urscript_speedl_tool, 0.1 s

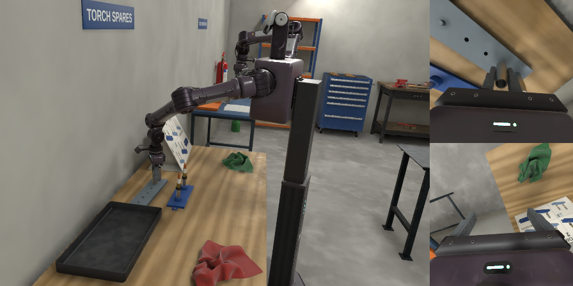R 178 329 2182, 0 100 0, -40 0 -92, 110. L -243 716 1577, 0 100 0, -37 0 93, 24. Base. Camera 775, 2 32 95, 100 -7 0

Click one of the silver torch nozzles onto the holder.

speedl(in_tool([0.000, 0.000, 0.000, 0.00, 0.00, 0.00]), a=5) # right
rq_move(0) # right
speedl(in_tool([0.003, -0.012, -0.197, 0.00, 0.00, 0.00]), a=5) # left
rq_move(255) # left
set_base([0.000, 0.000, 0.00])
